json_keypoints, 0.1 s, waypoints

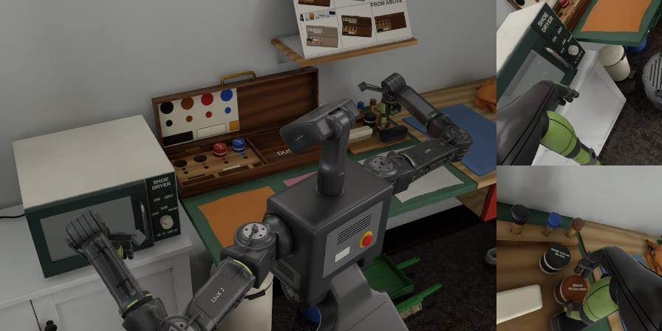R 358 -665 61, -1 0 -100, 56 -83 -1, 47, tips 16 17 124, 23 79 125, 6 79 125, -10 40 65, -21 39 59. L 235 472 123, -6 6 -100, -70 71 9, 96, tips 15 12 123, 21 -106 124, 4 -106 125, -13 -107 122, -28 -104 102. Base. Camera -673 814 1056, 64 -52 -57, -63 -78 0
{"right": {"points": [359.9, -665.9, 181.2, 339.5, -637.8, 61.5, 377.2, -693.2, 60.9], "thumb": [15.8, 17.1, 124.2], "index": [23.5, 79.0, 125.1], "middle": [6.2, 79.2, 124.7], "ring": [-9.8, 40.0, 65.3], "little": [-21.2, 38.8, 58.8]}, "left": {"points": [242.3, 464.9, 242.2, 194.3, 513.4, 127.7, 275.0, 430.7, 117.5], "thumb": [15.1, 12.0, 123.1], "index": [21.1, -105.7, 124.2], "middle": [4.0, -106.2, 125.3], "ring": [-12.5, -106.9, 121.5], "little": [-28.1, -104.4, 102.2]}, "base": [0.0, 0.0, 0.000]}

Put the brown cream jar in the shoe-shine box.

{"right": {"points": [358.5, -666.4, 179.5, 341.1, -634.8, 59.6, 374.0, -698.0, 59.3], "thumb": [14.9, 12.7, 124.7], "index": [23.5, 80.0, 125.1], "middle": [6.2, 80.2, 124.7], "ring": [-9.8, 40.0, 66.3], "little": [-21.2, 38.8, 59.8]}, "left": {"points": [242.5, 465.4, 242.0, 194.4, 513.8, 127.5, 275.1, 431.1, 117.4]}, "base": [-0.1, -0.4, 0.000]}
